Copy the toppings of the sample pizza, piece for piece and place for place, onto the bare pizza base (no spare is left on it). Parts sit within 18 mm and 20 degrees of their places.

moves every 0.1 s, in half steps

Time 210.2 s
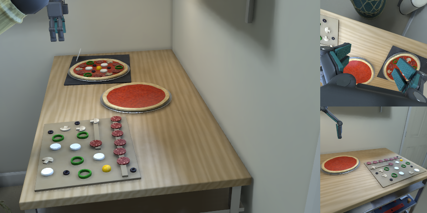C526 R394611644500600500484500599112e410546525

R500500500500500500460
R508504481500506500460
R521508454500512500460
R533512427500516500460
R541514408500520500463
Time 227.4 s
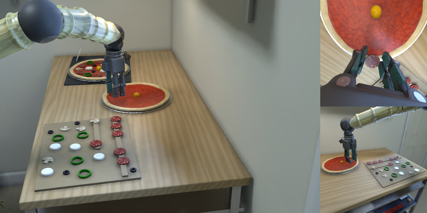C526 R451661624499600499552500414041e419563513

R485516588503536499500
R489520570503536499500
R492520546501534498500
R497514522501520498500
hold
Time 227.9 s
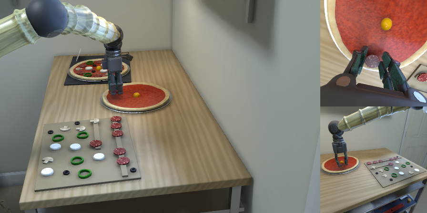C526 R449666638500600500527499404041e419564530

hold
hold
hold
R498516499500506500500
R498530499500512500500
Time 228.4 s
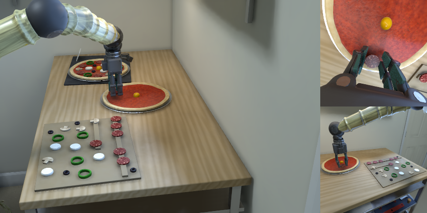C526 R449668637500600500524500403041e419564530

R498530499
R500522500
hold
R498502499
hold
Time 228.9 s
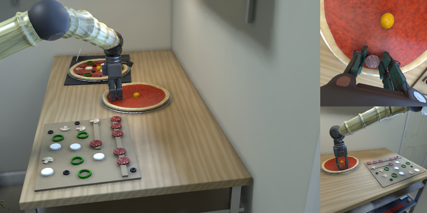C526 R449672637500600500523500403041e419566531

hold
R500498500500500500511
hold
hold
hold
R500498500
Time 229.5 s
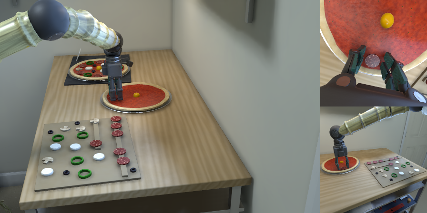C526 R449672637500600500523500403052e419566531

R500484500
R499468497500498500500
R498460479500484500500
R497464455500470500500
R496470432499464502500
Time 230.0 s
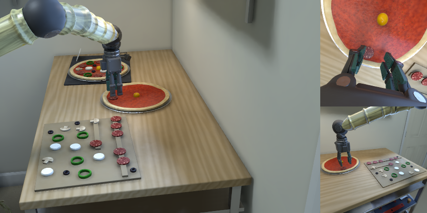C526 R449663630500600500537500407052e419562524

R495474417499462502500
R494480410500462500500
R494486406500462500500
R494492406499464502500
R494494406499464502500
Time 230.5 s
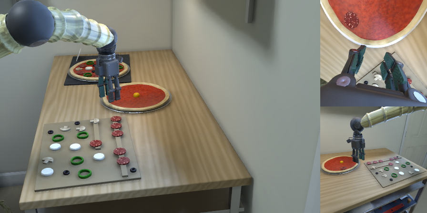C526 R447659605500600501568500426052e417560498

R494494406497462501500
R494496406497462501500
R493498408500464500500
R494500406500464500500
R492502405497464501500
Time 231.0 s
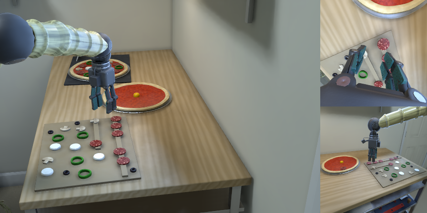C526 R445658579500600501589500455052e412563472

R494504406497462501500
R495506408499462502500
R493508408500462500500
R493512408498464499500
R494516412497464501500e464532422
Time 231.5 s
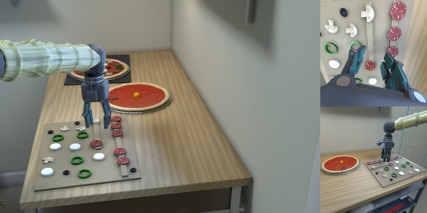C526 R443661553500600500599500490052e403569447

R494520431499464502500
R496520453500466500500
R499512477498478499500
hold
hold
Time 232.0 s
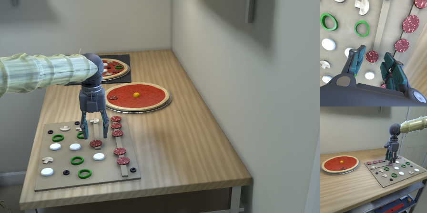C526 R442664544500600500599500511052e398574437

hold
R498518499500496500500
R497534501500494500500
R499534502500496500500
R499524502
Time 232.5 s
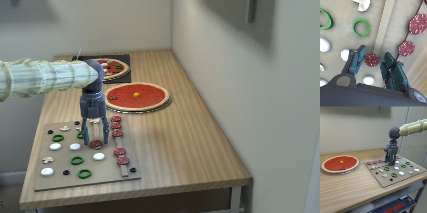C526 R442671544500600500599500514052e399576438

R498510499
R498502499
hold
hold
R500500500500500500491
hold
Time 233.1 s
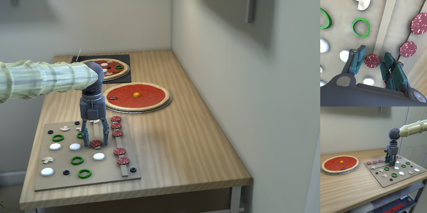C526 R442671544500600500599500514047e399577438

hold
R499498502
hold
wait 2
R500500500500500500497
hold
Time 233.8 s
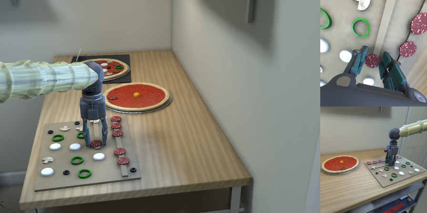C526 R442671544500600500599500514041e399577438

hold
hold
hold
hold
R499484502
R501466504
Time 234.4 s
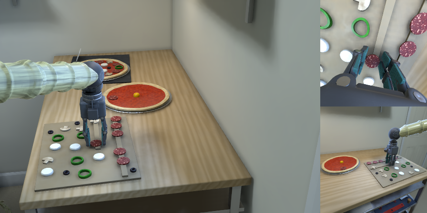C526 R442670544500600500599500514040e399576438

R505460525500506500500
R512462550500512500500
R522470576498514499500
R526476592500516500500e543478583
R526484598500516500500e547490590
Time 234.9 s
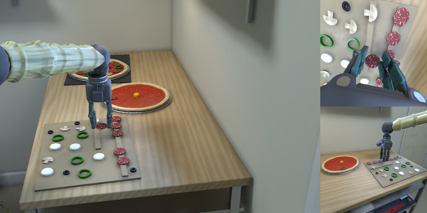C526 R447661559500600500600500503040e406570451

R527490601500516500500e544490593
R529494601500516500500
R527494601501514498500
R528498599501514498500
R528500599503514499500
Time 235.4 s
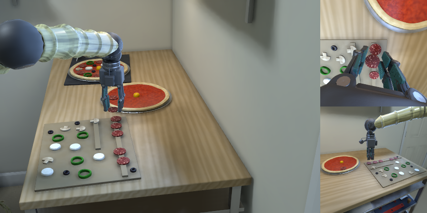C526 R454659587500600499599500488040e416567479

R528504599503516499500
R528508599501516498500
R528512599501514498500
R527518594501514498500
R521524575503516499500
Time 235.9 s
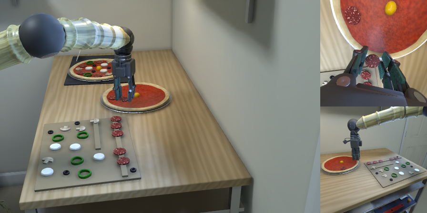C526 R462662614499600499597500474040e422571506

R514522550503514499500
R507514523501508498500
hold
hold
hold
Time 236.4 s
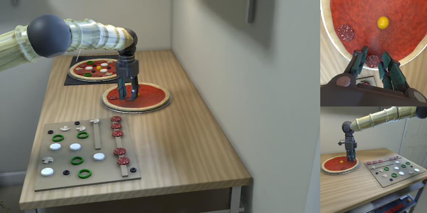C526 R464665621500600500595500467040e423573513

R500516500
R500530500
R500532500
R500522500
R498512499
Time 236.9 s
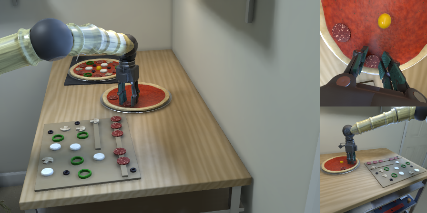C526 R464671621500600500595500468040e424576514

hold
hold
hold
R500498500500500500512
hold
hold
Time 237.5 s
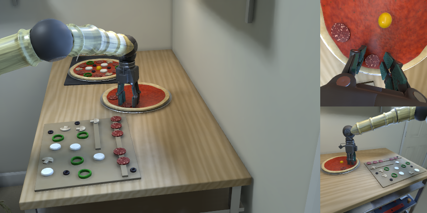C526 R464672621500600500595500468052e424576514

hold
R499492502
R499476502
R497462489500496500500
R492456464500486500500
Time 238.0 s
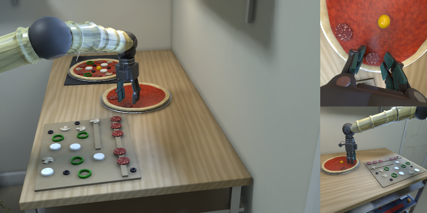C526 R464667620500600500595500469052e424574512

R488460438500480500500
R485470414500478500500
R483482400499476502500
R485490395499476502500
R483500394499478502500
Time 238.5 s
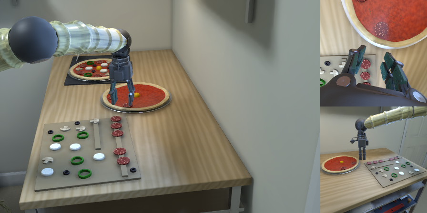C526 R460660596500600500599500490052e419569488

R482508396499478502500
R484516409500478500500
R488522431500478500500
R493520460497482501500
R498510487
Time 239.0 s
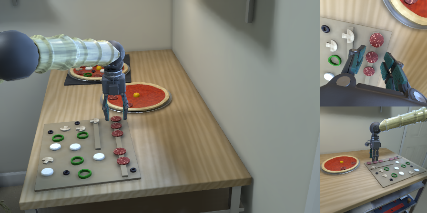C526 R456664575500600500600500510052e414572468

R500502500
R499500502500500500500
hold
R500508500
R500526500
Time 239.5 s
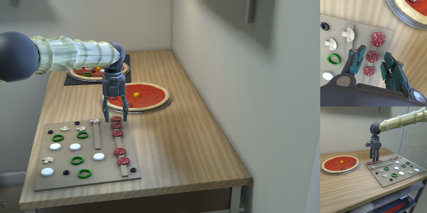C526 R456665575500600500599500511052e415572468

R500534500
R500528500
R499518502
hold
hold
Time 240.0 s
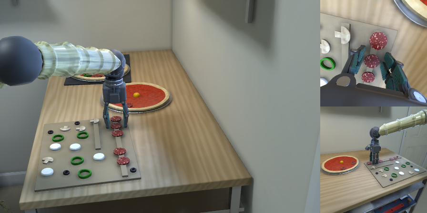C526 R456672575500600500599500511052e416575469

hold
R498500499500500500491
hold
hold
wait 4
R500498500500500500497
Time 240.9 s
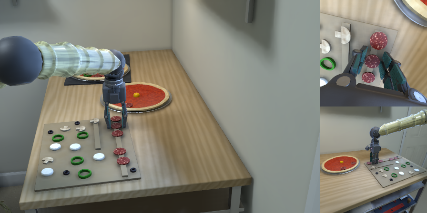C526 R456672575500600500599500511043e416575469

hold
R500500500500500500497
hold
hold
hold
hold
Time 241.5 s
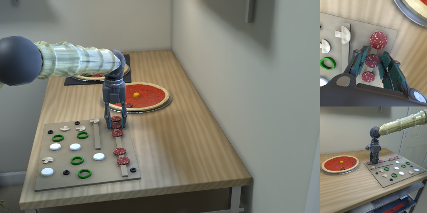C526 R456671575500600500599500511040e416575468

R499484502
R501466504500498500500
R512458523500488500500
R524460543500478500500
R537468568500474500500
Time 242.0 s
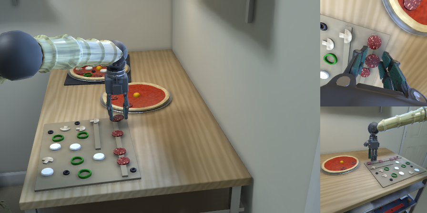C526 R459663579500600500598500519040e416572472

R547476584500474500500
R551484591500474500500
R553492594500474500500
R554500594501474498500
R555504592501474498500
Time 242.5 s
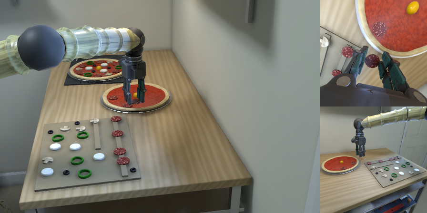C526 R474660604499600500590501543040e424576498

R553510592501474498500
R550518589501474498500
R539526571501474498500
R528526546501476496500
R514516521501484496500
